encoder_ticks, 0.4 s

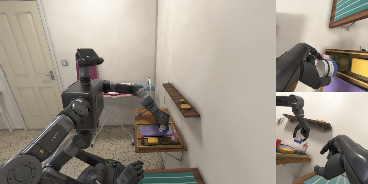R joints 48 96 -100 109 -128 -62 -157, 346 -347 78, 59 64 -49, 49 19 85, 21, tips 15 22 124, 15 72 125, 6 43 74, -10 40 66, -21 39 60. L joints 84 6 -81 91 43 -79 33, 519 -100 117, 24 24 -94, -70 71 0, 30, tips 15 -15 125, 15 -76 125, 6 -45 63, -10 -42 56, -22 -41 51. Torso joints 246. Base. Camera 339 -771 643, 2 93 -36, 100 -3 -2
2595,3141,915,3291,589,1342,256,21,15,22,124,15,72,125,6,43,74,-10,40,66,-21,39,60,3005,2115,1130,3087,2537,1152,2419,30,15,-15,125,15,-76,125,6,-45,63,-10,-42,56,-22,-41,51,246,0,0,2048

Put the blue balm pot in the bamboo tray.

2595,3141,915,3293,589,1343,255,21,15,21,124,15,72,125,6,43,74,-10,40,65,-21,39,60,2949,2077,1091,3015,2469,1214,2427,15,16,-30,123,17,-61,123,6,-44,63,-10,-42,56,-21,-41,51,246,0,0,2048
